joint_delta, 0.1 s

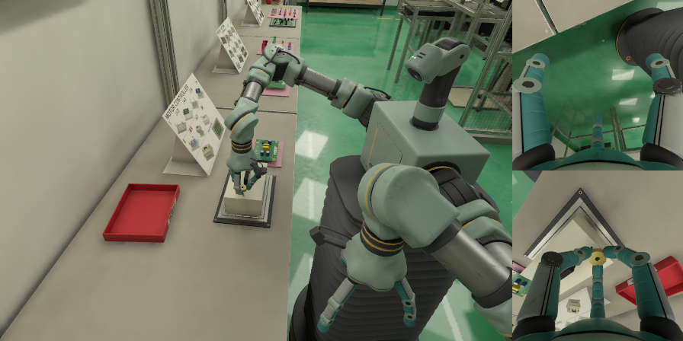R joints 113 25 -115 103 -97 85 -143, 481 -103 145, 0 0 -100, 99 16 0, 21, tips 0 -18 146, 16 8 146, -16 9 145. L joints 149 77 -113 122 -119 147 -101, 298 397 311, 0 0 -100, 0 -100 0, 142, tips 0 82 147, 71 -41 147, -71 -41 147. Torso joints 358. Base. Camera 504 694 823, -7 -79 -61, -100 7 1

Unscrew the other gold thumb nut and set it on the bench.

R474451512461495498633485t500515492i481488489m518491490 L499499500500500499501500 B500500500
